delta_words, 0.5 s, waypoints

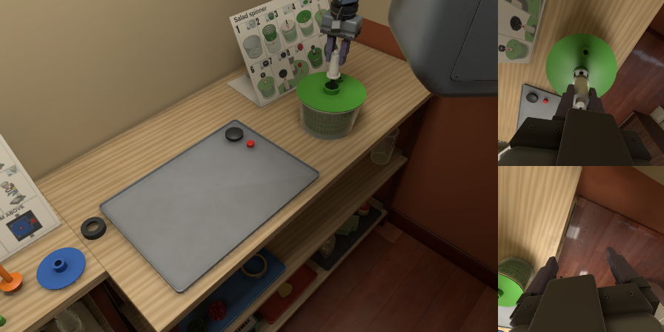R 618 591 1044, 0 100 0, 98 0 -22, 94. L 230 580 981, 0 100 0, 85 0 -53, 28. Base. Camera 1693, -2 72 70, 100 2 0

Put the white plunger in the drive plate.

R right 0 L left 1 down 15 tipaway 0 close 8 B500500500
